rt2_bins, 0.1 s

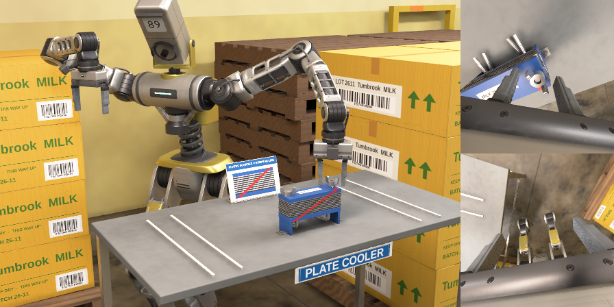R 397 -69 328, 0 0 -100, 0 -100 0, 110. L 164 657 129, 0 -1 -100, -36 93 -1, 55. Base. Camera 1770 1291 658, -82 -51 -25, -52 85 -2

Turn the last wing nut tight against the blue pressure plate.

0 128 128 128 128 128 128 0 128 128 128 128 128 128 127 128 128 128
